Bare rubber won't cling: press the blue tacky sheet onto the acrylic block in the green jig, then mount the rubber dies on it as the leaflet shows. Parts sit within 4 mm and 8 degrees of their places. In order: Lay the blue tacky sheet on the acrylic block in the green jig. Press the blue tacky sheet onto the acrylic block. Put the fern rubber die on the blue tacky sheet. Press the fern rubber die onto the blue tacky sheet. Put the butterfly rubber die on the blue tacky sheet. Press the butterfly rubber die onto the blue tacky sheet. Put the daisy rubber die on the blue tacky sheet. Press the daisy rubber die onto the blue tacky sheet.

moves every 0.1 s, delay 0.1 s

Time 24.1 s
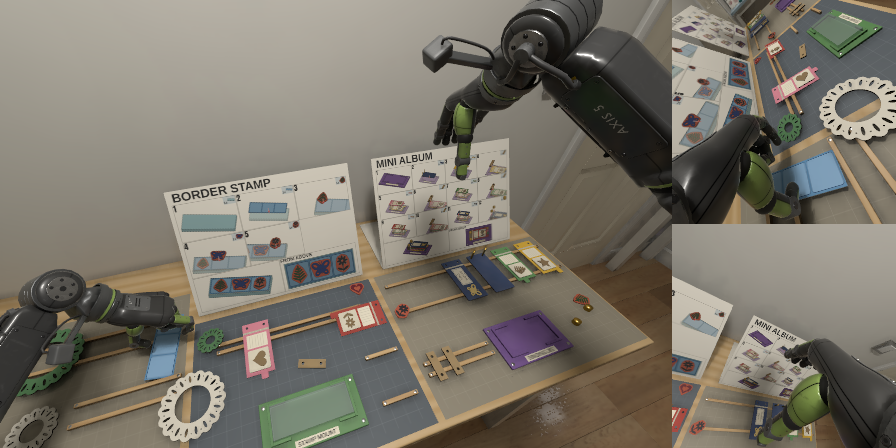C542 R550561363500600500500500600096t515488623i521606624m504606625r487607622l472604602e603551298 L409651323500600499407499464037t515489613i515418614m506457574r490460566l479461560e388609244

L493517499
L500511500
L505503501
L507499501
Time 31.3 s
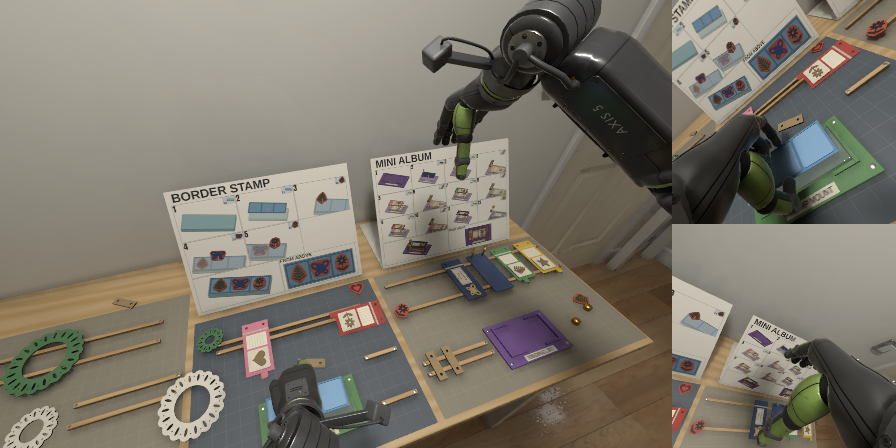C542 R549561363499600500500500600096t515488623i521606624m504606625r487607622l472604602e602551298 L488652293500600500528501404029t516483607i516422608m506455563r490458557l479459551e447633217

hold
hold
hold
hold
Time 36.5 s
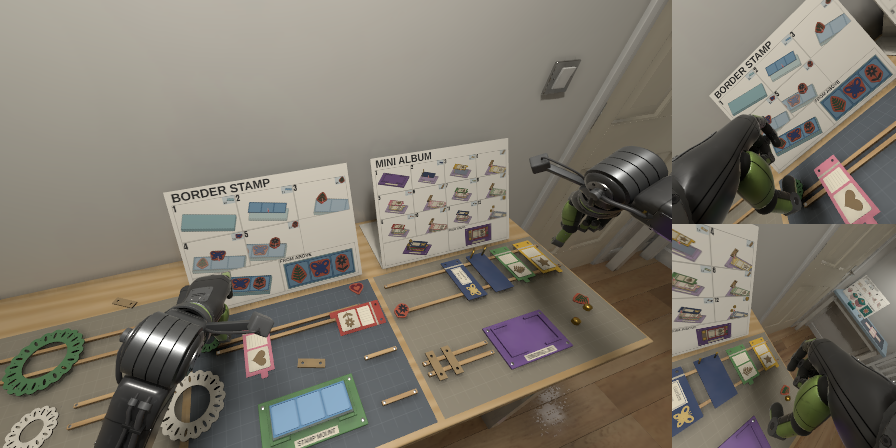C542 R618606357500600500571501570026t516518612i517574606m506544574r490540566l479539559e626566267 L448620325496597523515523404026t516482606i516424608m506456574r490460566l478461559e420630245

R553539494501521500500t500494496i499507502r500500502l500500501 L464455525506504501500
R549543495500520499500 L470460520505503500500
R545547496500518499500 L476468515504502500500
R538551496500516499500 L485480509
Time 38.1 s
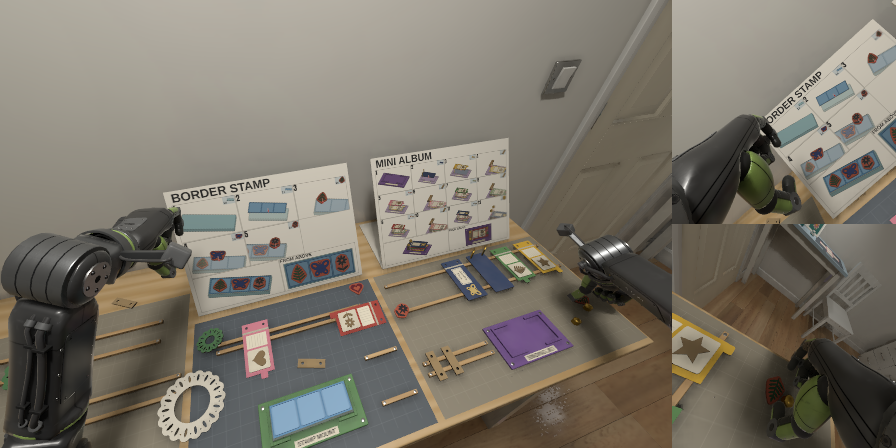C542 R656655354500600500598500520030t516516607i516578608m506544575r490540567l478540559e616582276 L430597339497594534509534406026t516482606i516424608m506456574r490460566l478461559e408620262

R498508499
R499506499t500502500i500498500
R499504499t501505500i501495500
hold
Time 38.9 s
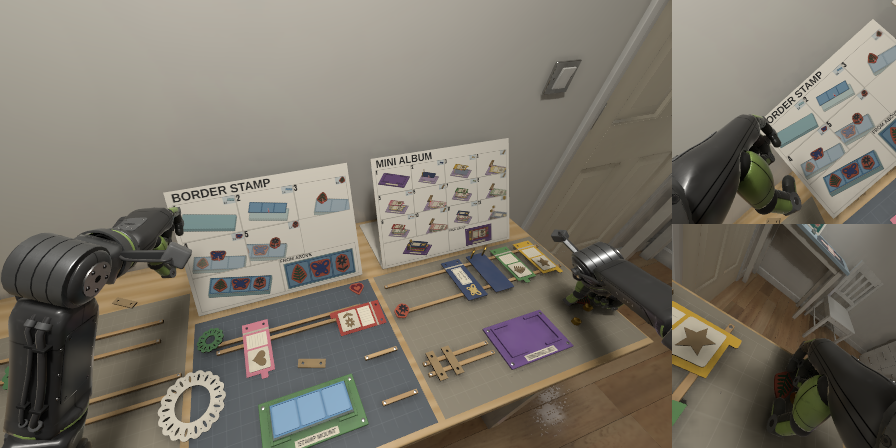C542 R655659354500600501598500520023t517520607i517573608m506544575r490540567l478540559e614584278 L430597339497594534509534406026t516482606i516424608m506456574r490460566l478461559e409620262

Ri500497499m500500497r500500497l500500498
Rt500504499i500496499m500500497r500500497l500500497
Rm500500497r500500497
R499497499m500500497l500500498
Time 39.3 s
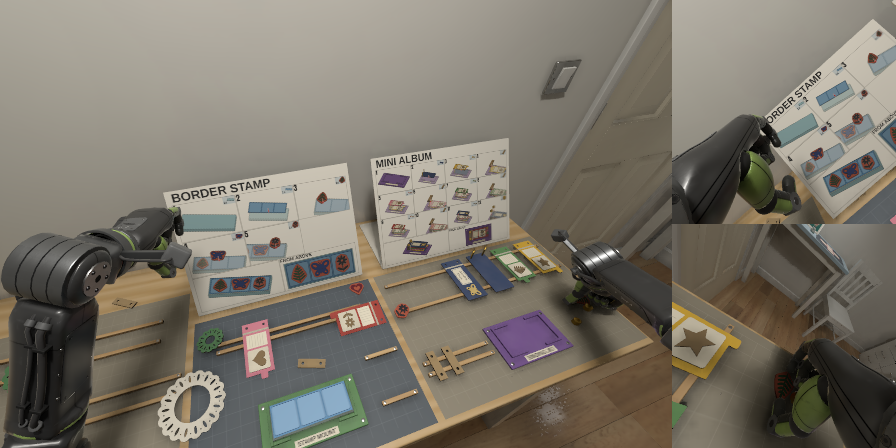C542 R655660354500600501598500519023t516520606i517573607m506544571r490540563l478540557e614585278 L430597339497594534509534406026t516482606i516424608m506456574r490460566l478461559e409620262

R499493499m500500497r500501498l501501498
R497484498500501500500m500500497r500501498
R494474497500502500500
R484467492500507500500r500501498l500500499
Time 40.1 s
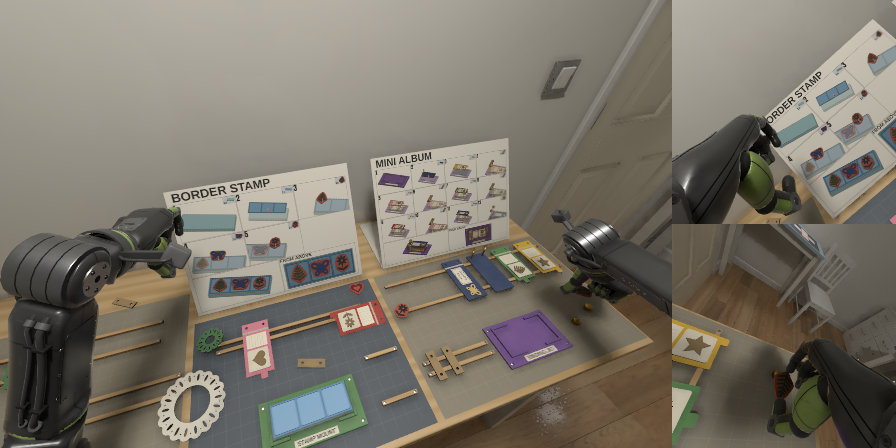C542 R640642347501600501600499492023t516520607i517573607m506544567r490542559l479541554e620578273 L430597339497594534509534406026t516482606i516424608m506456574r490460566l478461559e408620262

R450492478499527501500
R450495478499529501500e489506513
R449498479500530500500e488501517
R449499479500531500500e488498518
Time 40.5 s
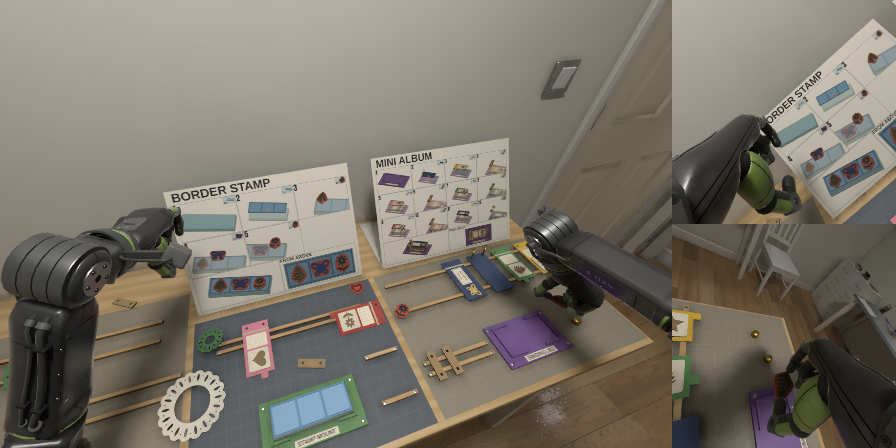C542 R619640338501600501588500453023t516520607i517573608m506544566r490541559l478541553e616580278 L430597339497594534509534406026t516482606i516424608m506456574r490460566l478461559e409620262

R450499479499531501500e489491518
R450499478499530501500e490486519
R450498478499530500500e491487516
R450499478499529501500e491491514
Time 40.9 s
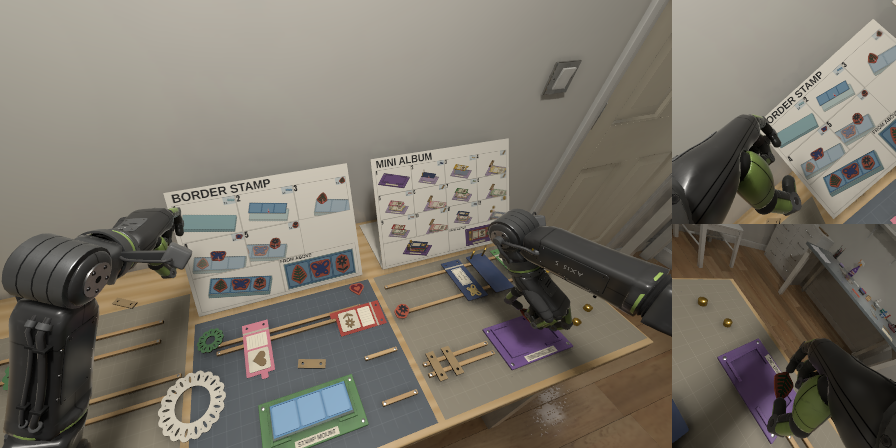C542 R601641331501600501564500423023t516520607i517573608m506544566r490541559l478541553e614577283 L430597339497594534509534406026t516482606i516424608m506456574r490460566l478461559e409620262

R450499478499527501500e492491512
R451499479500524501500e492488513
R453499480500521501500i501495498m500501499r500501499e493488511
R459499482500516501500t500505499i501494499m500501498r500501498l500501499e493493509
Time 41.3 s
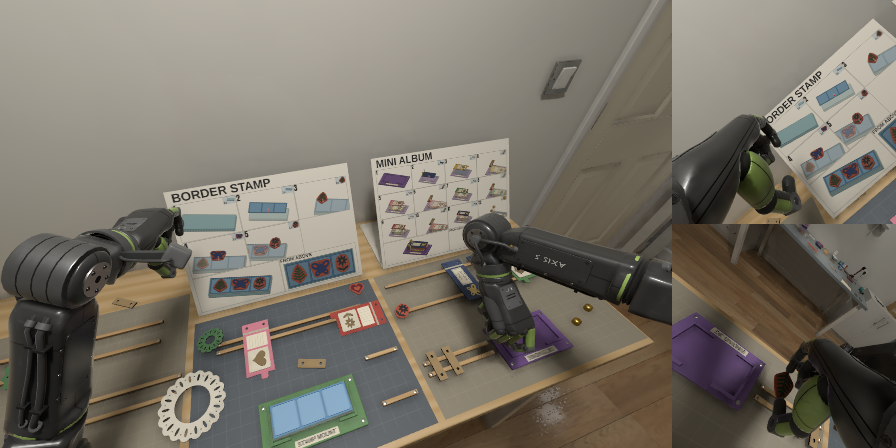C542 R580640322501600501532500405023t516520607i517573608m506544566r490541559l478541553e611572288 L430597339497594534509534406026t516482606i516424608m506456574r490460566l478461559e409620262

R467499485499511501500e493499507
R480499491499507501500m500500498r500501498l500501498
R491499496
hold
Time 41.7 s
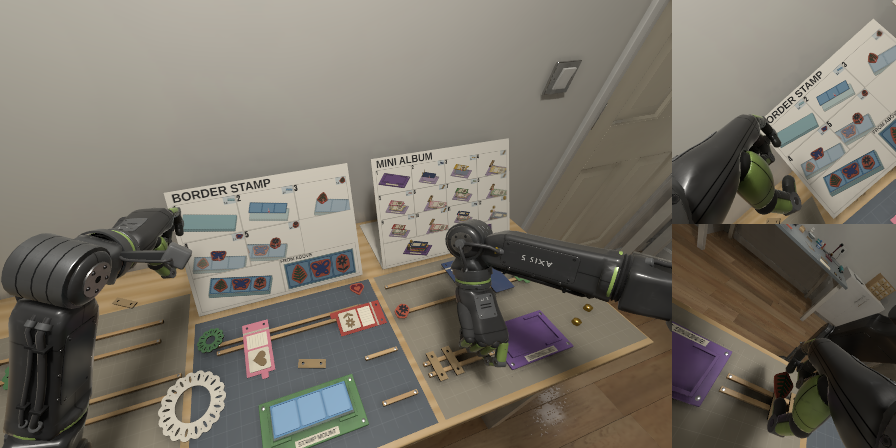C542 R569640317501600500518500402023t516520607i517573608m506545564r490543556l478542552e608571291 L430597339497594534509534406026t516482606i516424608m506456574r490460566l478461559e409620262

hold
hold
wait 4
B500501502
B498507510
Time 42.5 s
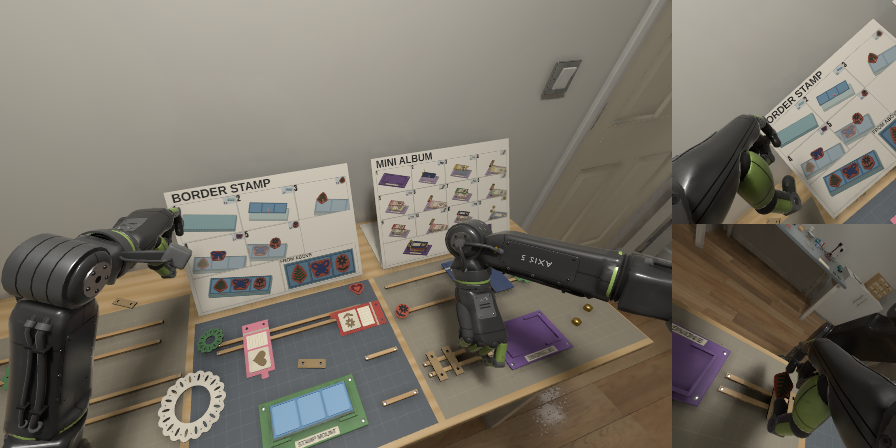C542 R568640317500600500518500402023t516520607i517573608m506545564r490543556l478542551e608571291 L430597339497594534509534406026t516482606i516424608m506456574r490460566l478461559e409620262

B495516525
R497497498 B491527540
B488535553
B486542563
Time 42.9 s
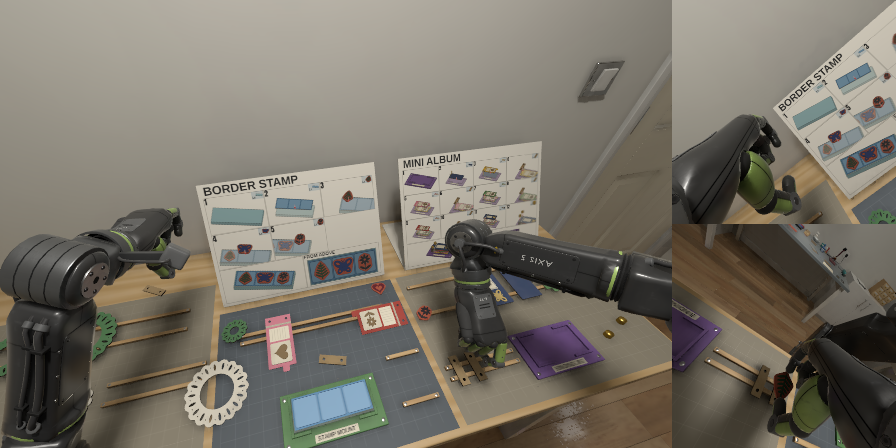C542 R567641317499600499518500402023t516520607i517573608m506545564r490543556l478542551e609571288 L429597339496594534509534406026t516482606i516424608m506456574r490460566l478461559e409620263

B484546570
B483547572
B484545570
B485542566
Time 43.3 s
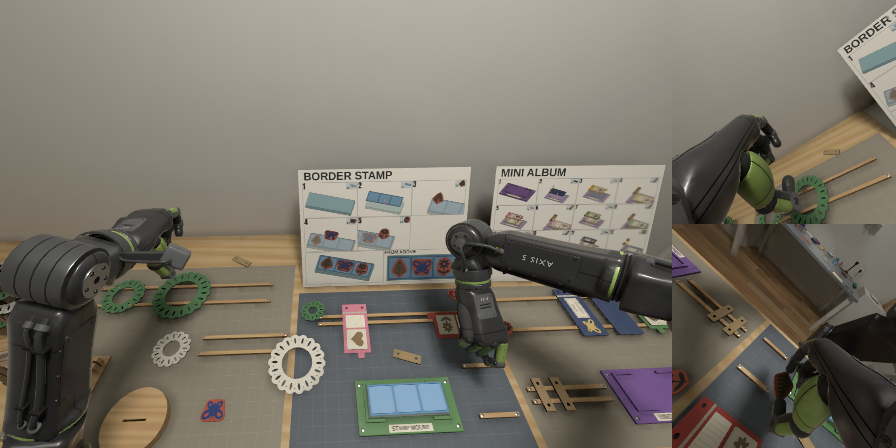C542 R569640317500600500518500402023t516520607i517573608m506545564r490543556l478542551e613571288 L430597339497594534509534406026t516482606i516424608m506456574r490460566l478461559e413620264

B487537557
B490530546
B494520531
B497510515
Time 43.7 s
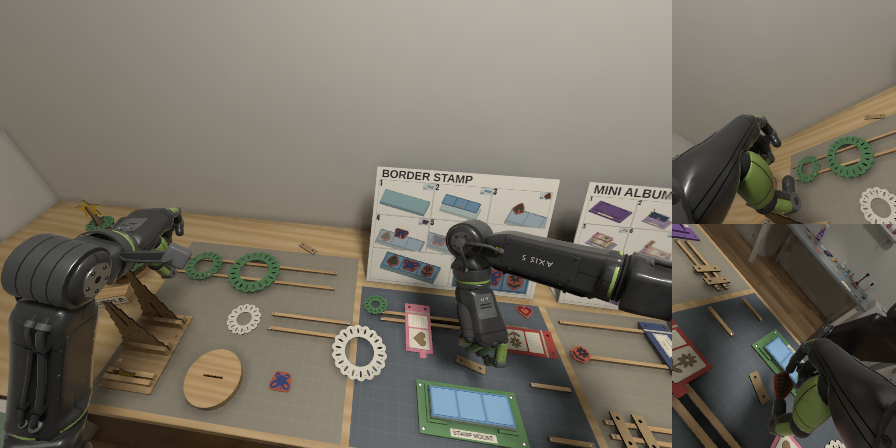C542 R569640317501600500518500402023t516520607i517573608m506545564r490543556l478542551e610571291 L431597339497594534509534406026t516482606i516424608m506456574r490460566l478461559e411620263

hold
hold
hold
hold
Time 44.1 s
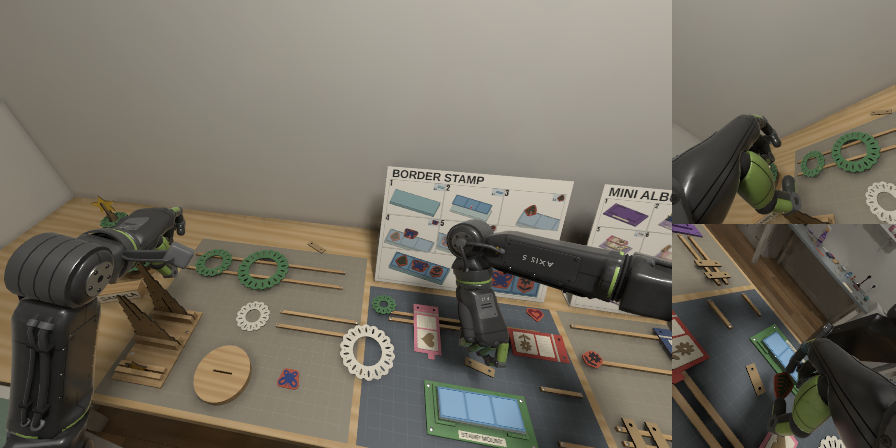C542 R568641317500600499518499402023t516520607i517573608m506545564r490543556l478542551e608571290 L430597339497594534509534406026t516482606i516424608m506456574r490460566l478461559e408620262

hold
hold
hold
hold
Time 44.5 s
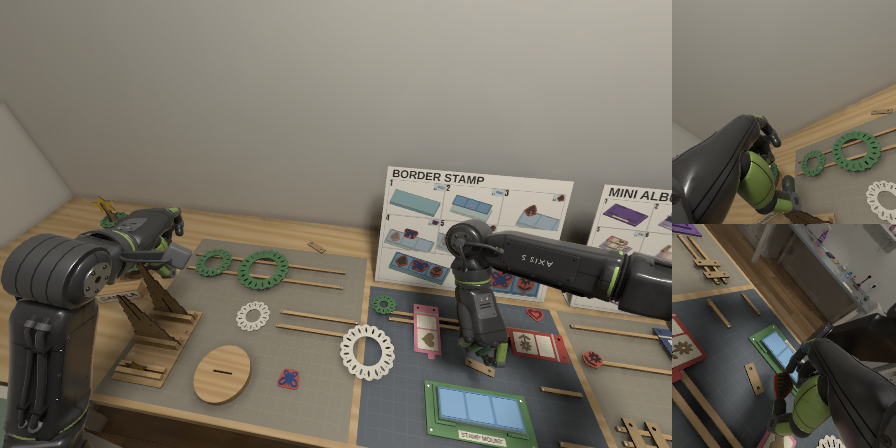C542 R568640317500600500518500402023t516520607i517573608m506545564r490543556l478542551e609571291 L430597339497594534509534406026t516482606i516424608m506456574r490460566l478461559e409620262

R492503485500505500500
R482508470500511500500
R475514457501518500500
R472518452501522500500
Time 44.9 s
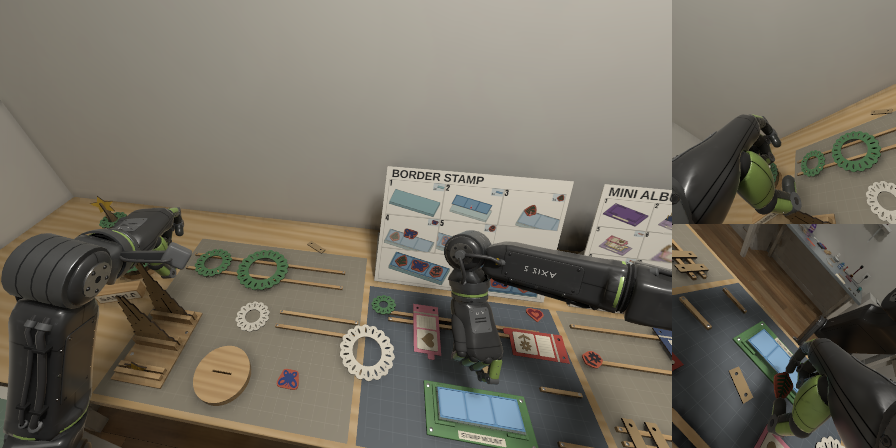C542 R562644306500600500503500400023t516520607i517573608m506545563r490543556l478542551e611573287 L430597339497594534509534406026t516482606i516424608m506456574r490460566l478461559e409620262

R476521459500520501500
R483521472500514501500
R492514486500507501500
hold
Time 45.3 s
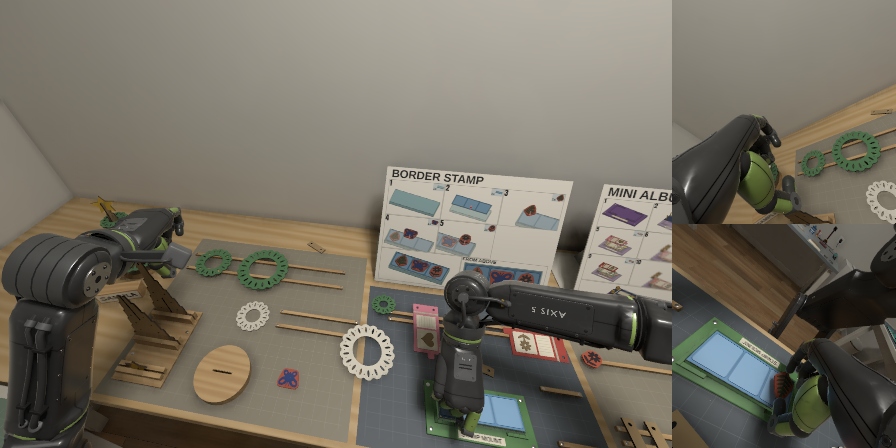C542 R554652294500600500482500402023t516520607i517573608m506545563r490543556l478542551e613578283 L430597339497594534509534406026t516482606i516424608m506456574r490460566l478461559e409620262

R500499499
Ri501494497m500501499
R500500499
R499505501499500500500
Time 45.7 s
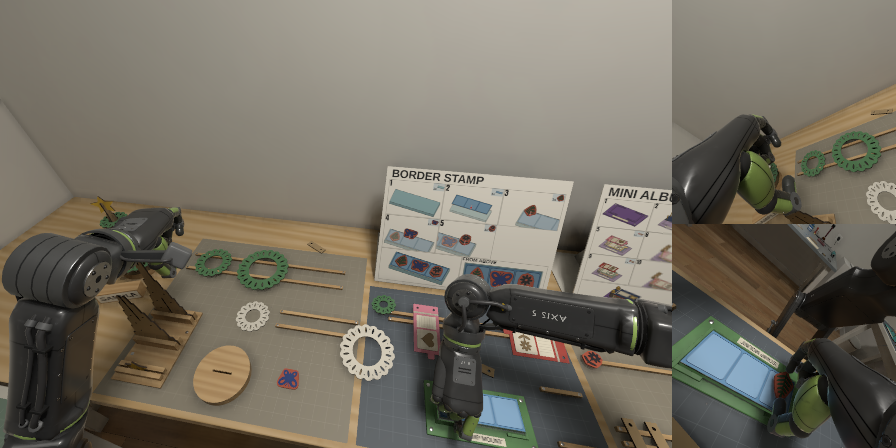C542 R554652294500600500482500402024t516520607i517572608m506545563r490543556l478542551e614578282 L430597339497594534509534406026t516482606i516424608m506456574r490460566l478461559e409620262

R498509504499500499500t501503499i501495498
R499506503t500501500i500498500
Rt500499500i500501500
R500499500t498497500i499503500
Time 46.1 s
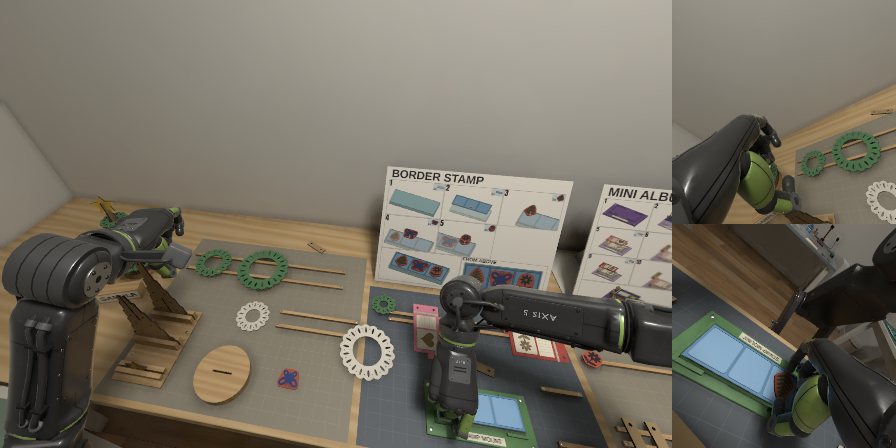C542 R554655295500600499482499402024t517520607i517573607m506546563r490543556l478542551e612580284 L430597339497594534509534406026t516482606i516424608m506456574r490460566l478461559e409620262

R500497500t498496500i500504500
R500494499t500497500
R500491500i500502500m500499504r500500503l501498502
R501493507t501500500m500498507r500499504l500499503
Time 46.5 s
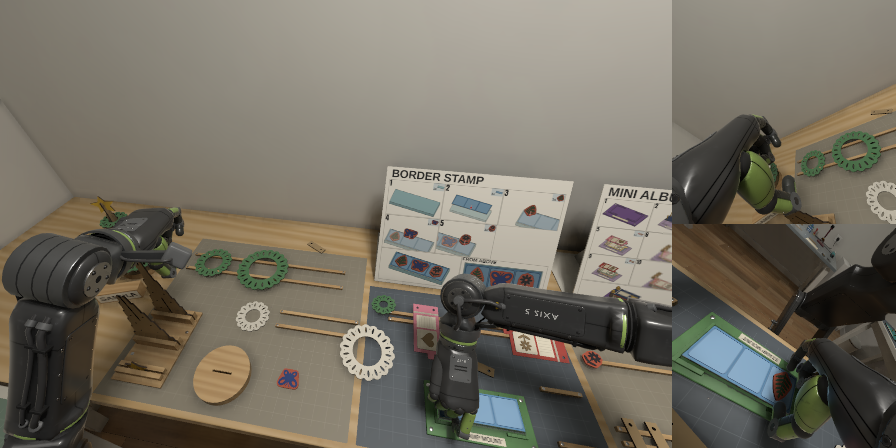C542 R554653295500600499482499402030t516516607i517577607m506545563r490543556l478541551e612579283 L430597339497594534509534406026t516482606i516424608m506456574r490460566l478461559e409620262

R503496515m500498507r500497505l501498506
R504501517m500499507r500498506l500500504
R503505514m500500505r500500504
R501507507501500501500r500501503l500500502
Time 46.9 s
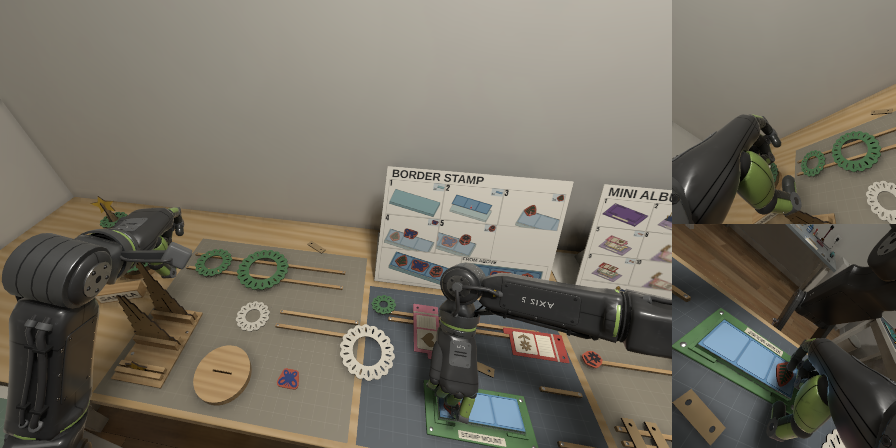C542 R555653301500600499482499402029t516516607i516577607m506543571r490540563l478540556e611579285 L430597339497594534509534406026t516482606i516424608m506456574r490460566l478461559e409620262

R500507502r500500502
R501504499501500500500m500500501
Rl501500501
R501503500i499500503r500500501
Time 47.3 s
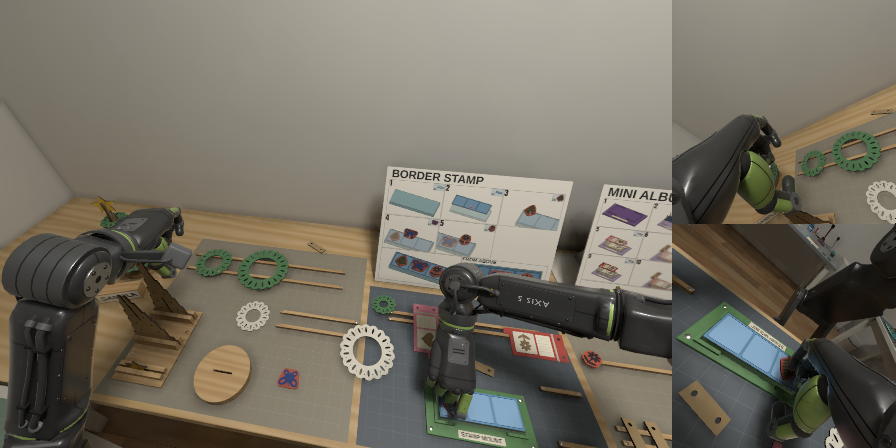C542 R555654303500600500482500402029t516516607i517577606m506543574r490540565l478540558e610580286 L430597339497594534509534406026t516482606i516424608m506456574r490460566l478461559e409620262

hold
R501502500l500499501
R501499500
R499493500501499500500t500501500
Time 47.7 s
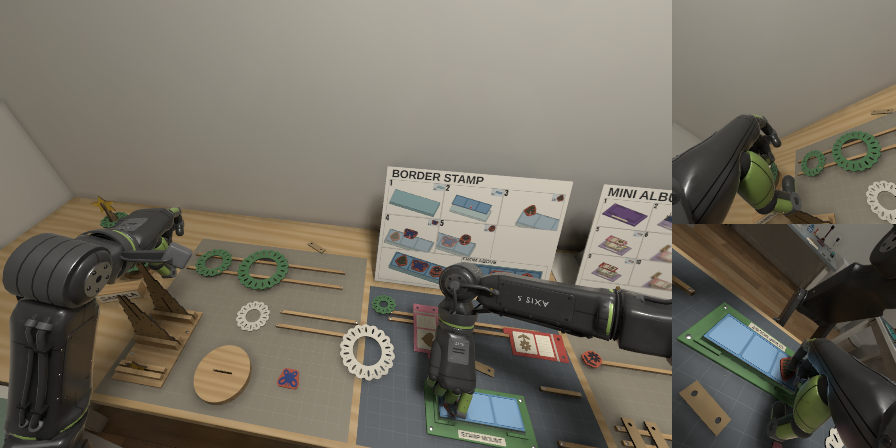C542 R555654303500600499482499402029t516516607i516577607m506543574r490540566l478539559e610579286 L430597339497594534509534406026t516482606i516424608m506456574r490460566l478461559e409620262

R491484500501494500500i500499501
R481477500500487500500
R471479500500477500500i500499499e473494527
R465485500500469500500i500500499
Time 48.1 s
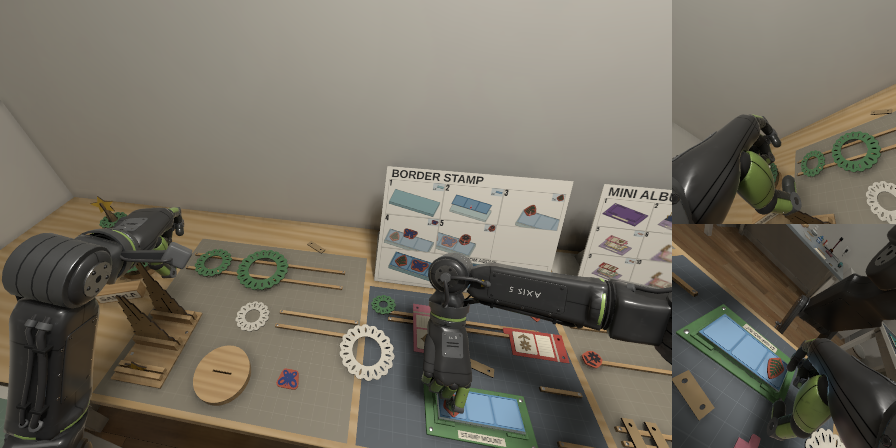C542 R550647303499600500495500400027t516517607i516576608m506543574r490540566l478539559e607578289 L430597339497594534509534406026t516482606i516424608m506456574r490460566l478461559e409620262

R464490501501465499500
R466494501500464500500e453495530
R469496502500464500500e452491527
R472497501500465500500e457497519
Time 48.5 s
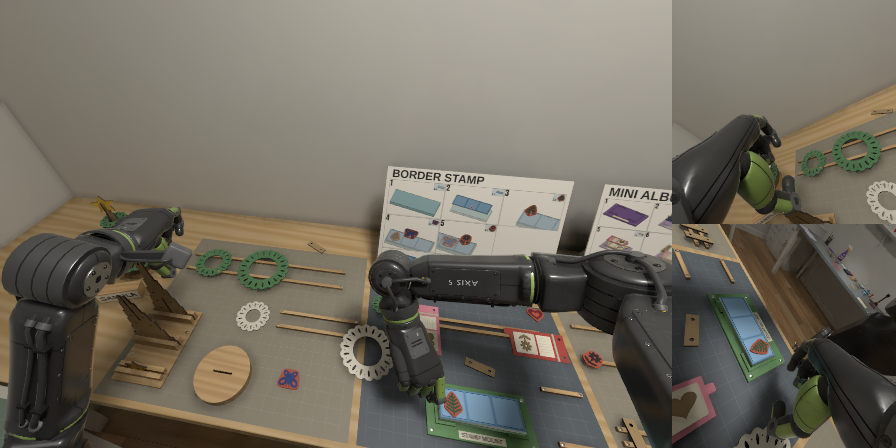C542 R535644304500600500546500411027t516517607i516576607m506543574r490540566l478539559e590576302 L430597339497594534509534406026t516482606i516424608m506456574r490460566l478461559e409620262

R473497500500464500500
R474498500500464500500
R474498501501465500500
R475499501501465500500
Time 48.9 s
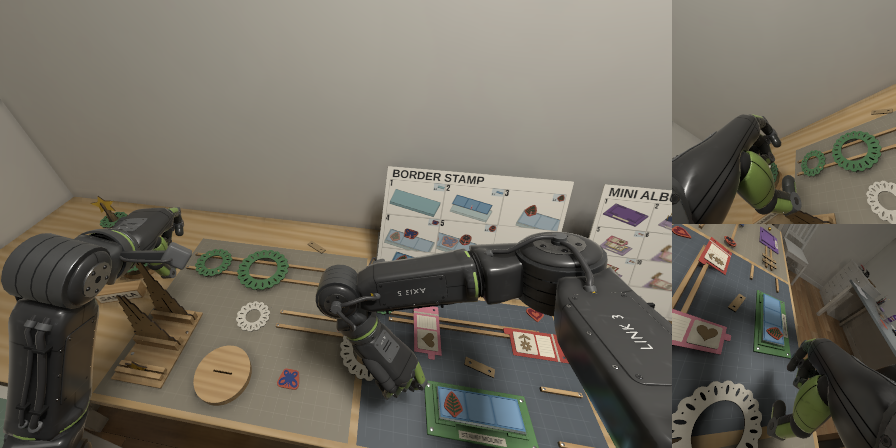C542 R524643304500600500585500447027t516517607i516576607m506543574r490540566l478539559e572575309 L430597339497594534509534406026t516482606i516424608m506456574r490460566l478461559e409620262

R475499501500464500500
R475499500500465500500
R475499500500465500500
R476499501500465500500
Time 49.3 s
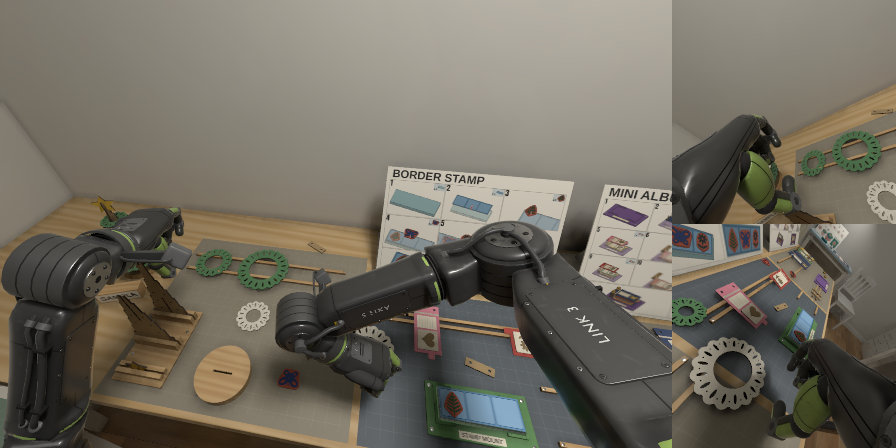C542 R511643305500600500600500503027t516517607i516576607m506543574r490540566l478539559e554572312 L430597339497594534509534406026t516482606i516424608m506456574r490460566l478461559e409620262

R475500501500464501500e477498499
R474501500500464501500e485509497
R473501500500464500500e490517495
R473501500500464500500e493519494
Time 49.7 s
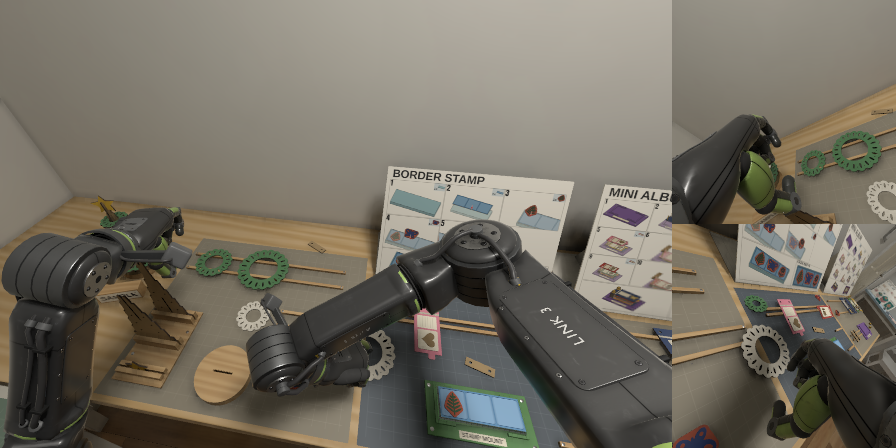C542 R500644306500600499584500554027t516517607i516576607m506543574r490540566l478539559e547574311 L430597339497594534509534406026t516482606i516424608m506456574r490460566l478461559e409620262

R471503500500464501500e495518494
R470505500500465501500e496518494
R468508500501466501500e497520493
R469511501501467501500e499520493
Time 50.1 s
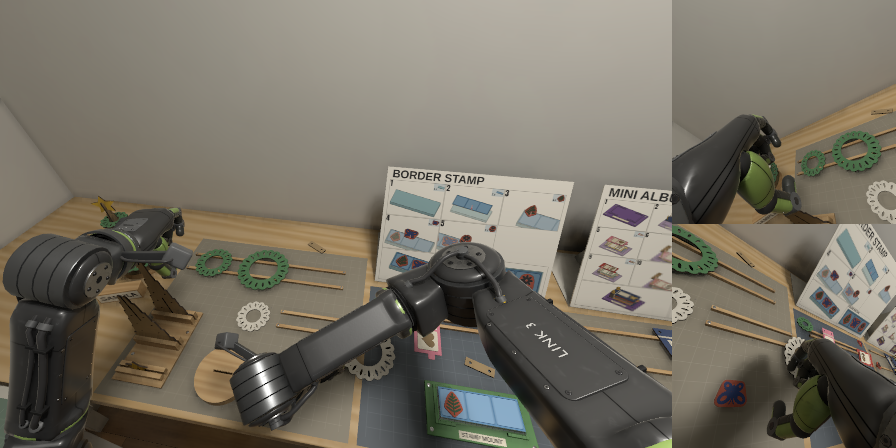C542 R488645306501600499551500586027t516517607i516576607m506543574r490540566l478539559e545580309 L430597339497594534509534406026t516482606i516424608m506456574r490460566l478461559e409620262

R476516501500473501500e502518493
R484518500500480501500e504516494
R493512500500489501500e503510496
hold
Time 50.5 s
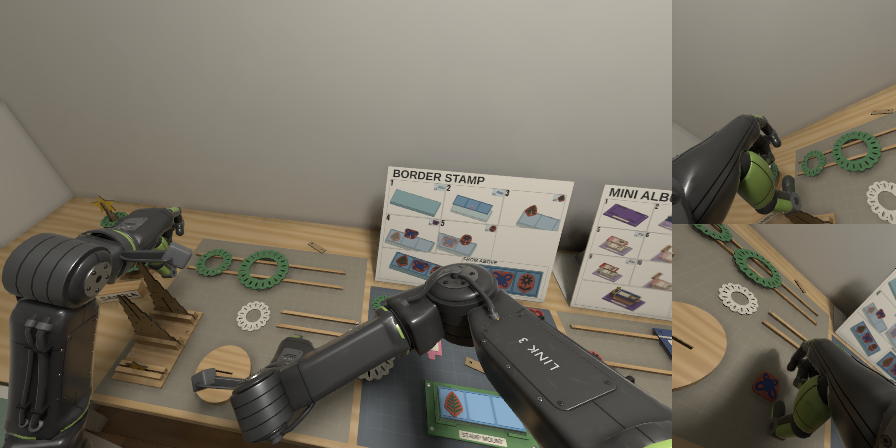C542 R478652307501600500516500599027t516517607i516576607m506543574r490540566l478539559e545588306 L430597339497594534509534406026t516482606i516424608m506456574r490460566l478461559e409620262

R501500499
hold
hold
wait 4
R500504501e501508496
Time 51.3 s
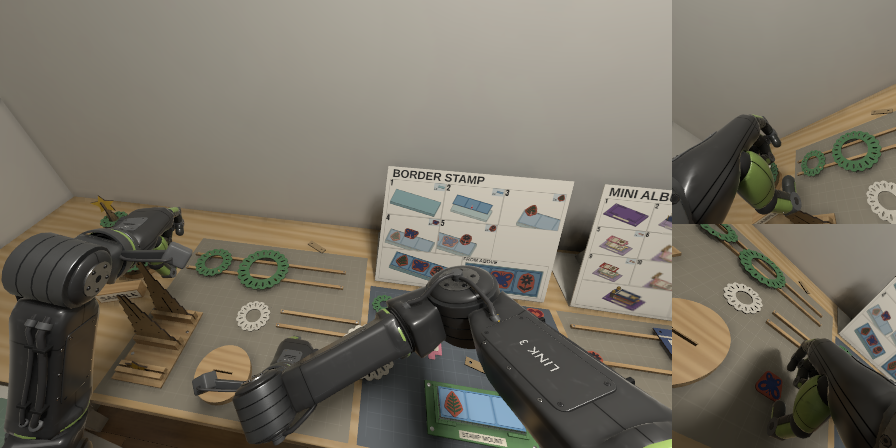C542 R478652307500600500516500599027t516517607i516576607m506543574r490540566l478539559e545588306 L430597339497594534509534406026t516482606i516424608m506456574r490460566l478461559e409620262

R498510503500501500500e502517491
R498513503e501518490
R499513501501501501500e501515492
R500510500e501513493
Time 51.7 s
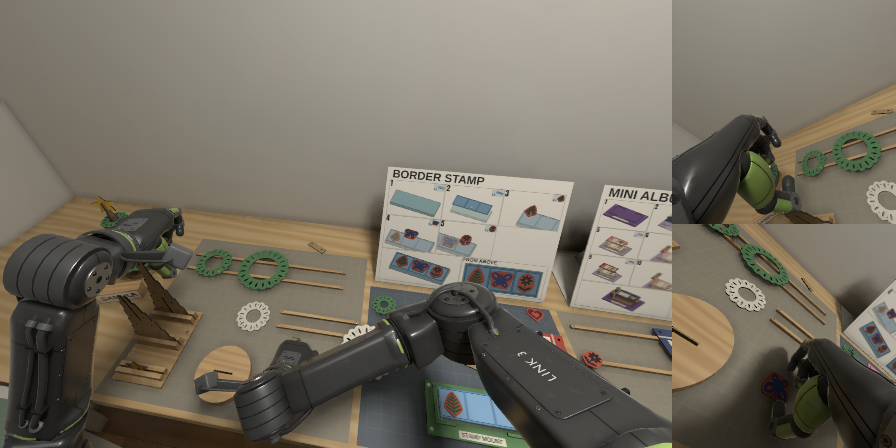C542 R477658308500600500518500598027t516517607i516576607m506543574r490540566l478539559e546595302 L430597339497594534509534406026t516482606i516424608m506456574r490460566l478461559e409620262

R501508499t501506499i501495500e501511493
R501504499500500500500e501509494
R501502499t501505500e501508495
R501502499i500496500
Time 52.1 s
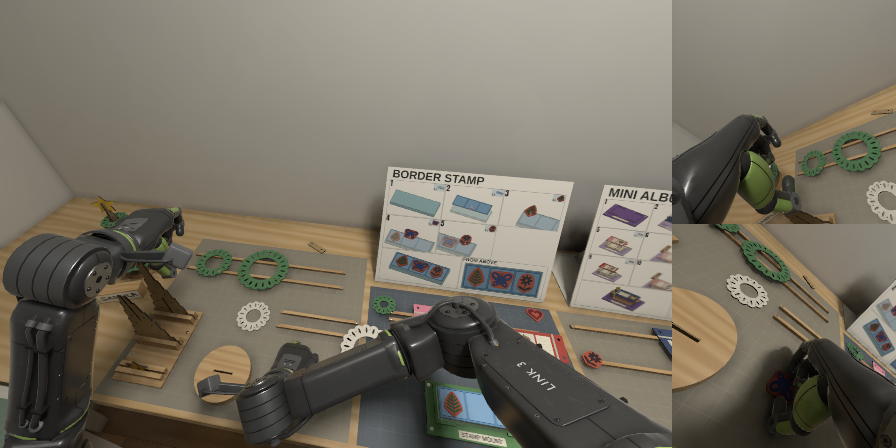C542 R477660309500600500518500598021t517522606i517572607m506543574r490540566l478539559e547598300 L430597339497594534509534406026t516482606i516424608m506456574r490460566l478461559e409620262

Ri500496501
Ri500496501
Rt500499500i500500501
Rt500503499i500497499m500500499r500500499l501500499
Ri500498499m500500497r500500497l501501498
R501501498t500504499i500497499l501500497
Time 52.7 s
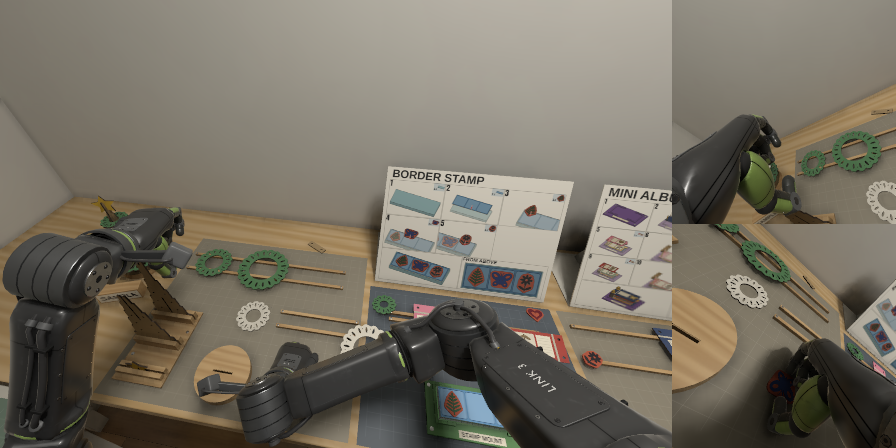C542 R477660309499600500518500598019t516522606i517570607m506543574r490540566l478539559e547599300 L430597339497594534509534406026t516482606i516424608m506456574r490460566l478461559e409620262

R501497499i501496499m500500497r500500497e500502498
R502490499500501500500t501504499i501494499m500500497r500500497l500500498e502503498
R508478498500506500500t501505499m500500497l500500498e503500501
R515469496500513500500m500500497r500500497l501501498e502491507
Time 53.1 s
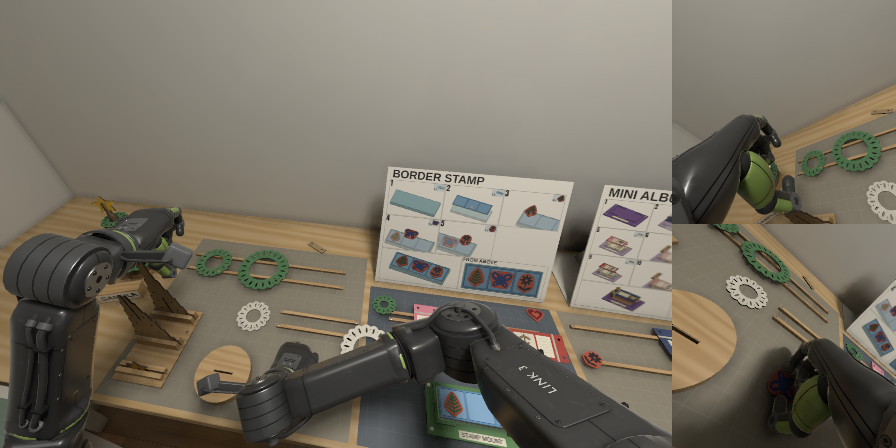C542 R478658309500600500519500598019t517523606i517570607m506544570r490540562l479539556e548600299 L430597339497594534509534406026t516482606i516424608m506456574r490460566l478461559e410620262

R526469495500523500500m500500497l501501498e501481512
R536475494500530500500t500505498m500500497r500501497l500501498e500462521
R541483493500535499500m500500497l500500498e499452524
R540488494500536499500e500458518
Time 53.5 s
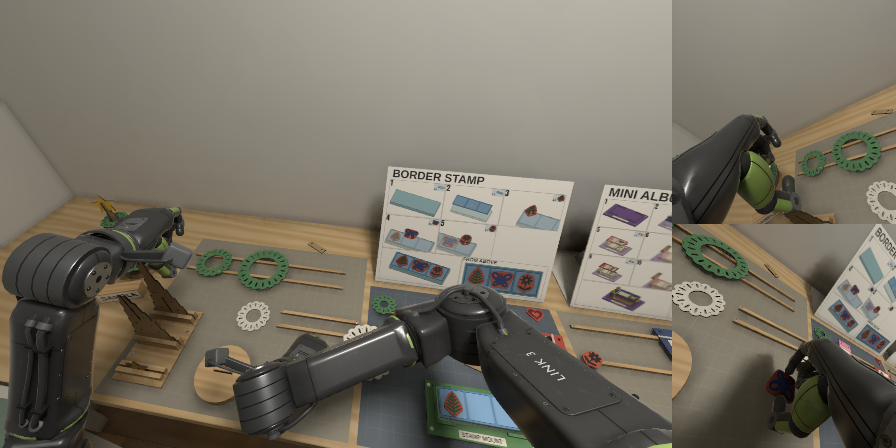C542 R489646306499600501552500585019t517523607i517570608m506544566r490541559l479540553e549587307 L430597339497594534509534406026t516482606i516424608m506456574r490460566l478461559e409620262

R538492494500537499500m500501498r500501498l500501498e505472511
R537495494499537499500e511482507
R535497493499536499500m500501498e514484506
R534497494500536499500r499501499l500501499e516481506
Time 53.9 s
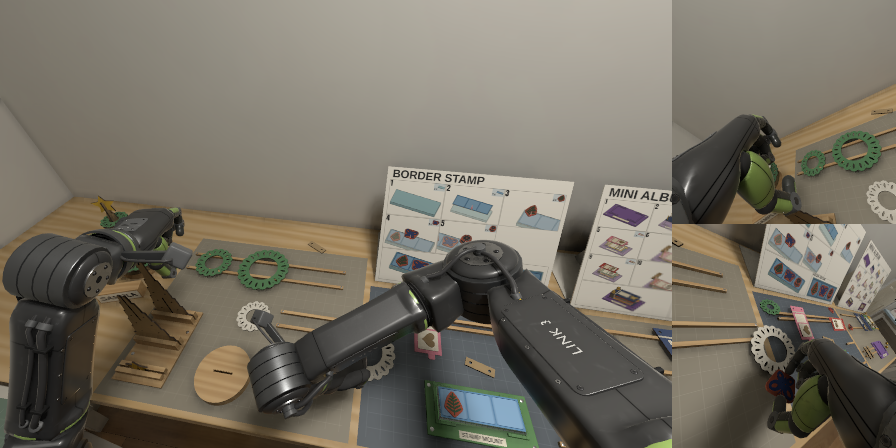C542 R503644304499600501585500552019t517523607i517570608m506544564r490542557l478541551e551579310 L430597339497594534509534406026t516482606i516424608m506456574r490460566l478461559e410620262

R533498494500536499500e516480505
R532499494499537500500e520476505
R532499494499537500500e526480503
R532499495500536500500e532490499
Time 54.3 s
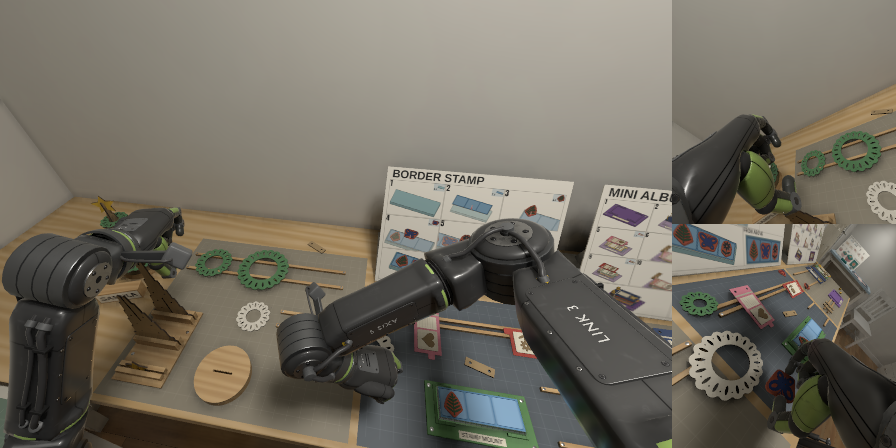C542 R518643301500600500600500496019t517523607i517570608m506545562r490543556l478542551e561569312 L430597339497594534509534406026t516482606i516424608m506456574r490460566l478461559e409620262

R532499494500536500500e534489497
R532499494500536500500e538491494
R532499494499536500500e542497490
R533500493499536500500e546499486
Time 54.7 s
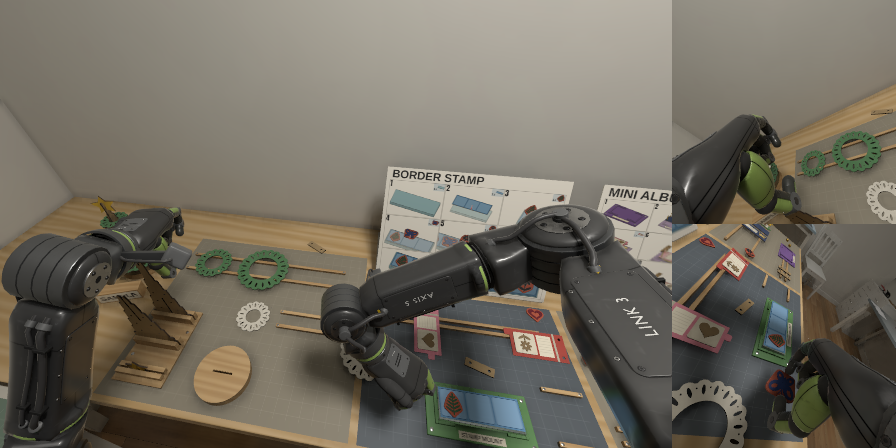C542 R531643299500600501584500445019t517523607i517570608m506545562r490543556l478542551e578566309 L430597339497594534509534406026t516482606i516424608m506456574r490460566l478461559e409620262

R533500493500536500500
R534501494500535500500
R536502493500535500500
R538503492500535500500e551505464
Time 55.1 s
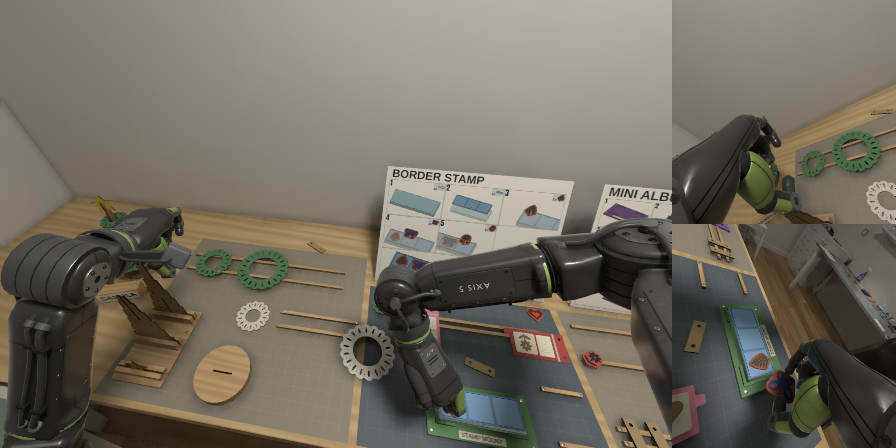C542 R544643297500600500550500414019t517523607i517570608m506545562r490543556l478542551e593565303 L430597339497594534509534406026t516482606i516424608m506456574r490460566l478461559e409620262

R540506492500534500500e550503459
R540510492500532500500
R532514494500526500500
R522517496500519500500
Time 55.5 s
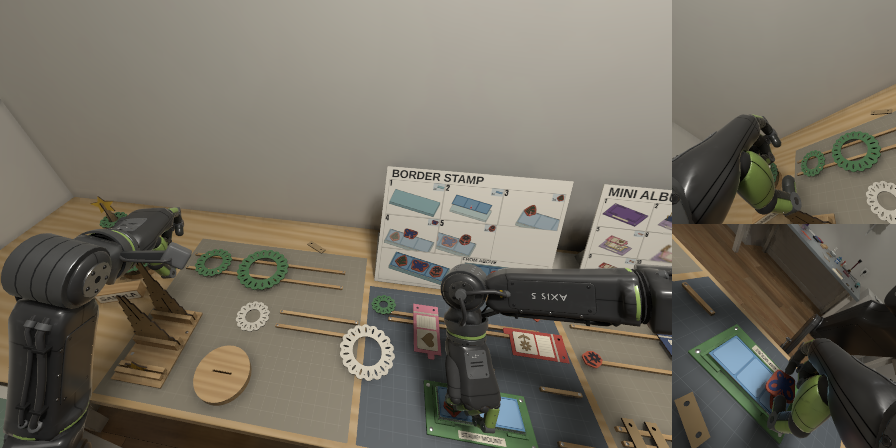C542 R560646294500600500502500400019t517523607i517570608m506545562r490543556l478542551e613566287 L430597339497594534509534406026t516482606i516424608m506456574r490460566l478461559e409620262

R511512498500510500500
Rt499504499
hold
hold
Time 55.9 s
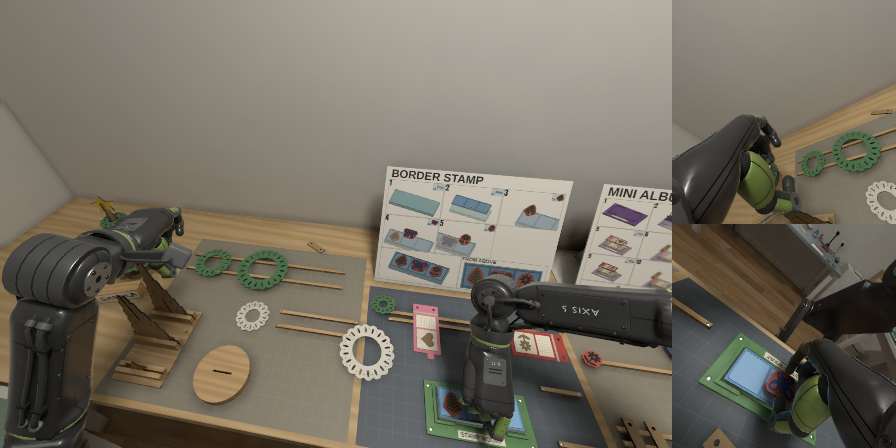C542 R566652294500600500484500401019t517523607i517570608m506545562r490543556l478542551e618568280 L430597339497594534509534406026t516482606i516424608m506456574r490460566l478461559e409620262

hold
hold
R499499499
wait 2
R499499499500501500500
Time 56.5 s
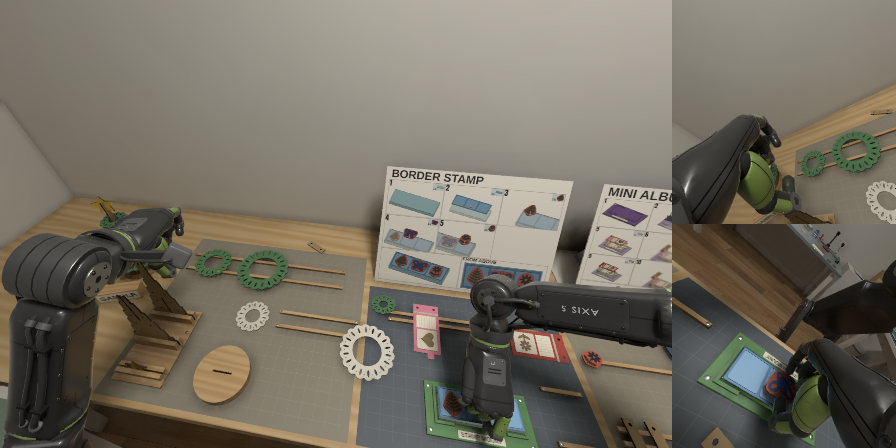C542 R566652294500600500484500401019t516523607i517570608m506545562r490543556l478542551e618568281 L430597339497594534509534406026t516482606i516424608m506456574r490460566l478461559e409620262

hold
hold
R500501499500500495500
R499504499500500490500
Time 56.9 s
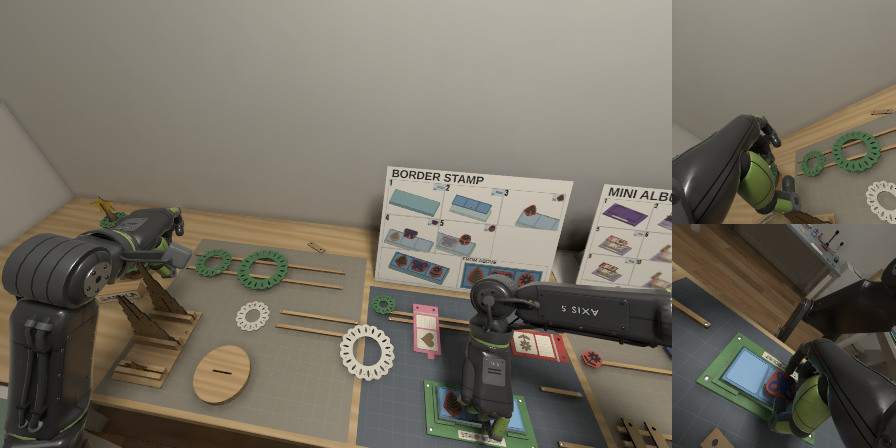C542 R566652293501600500483500401019t516523607i517570608m506545562r490543556l478542551e618568281 L430597339497594534509534406026t516482606i516424608m506456574r490460566l478461559e409620262

R498507500500501490500
R499508500500501493500t500503499i500496499
Rt500501500i500499500
Rt500499500i500501500
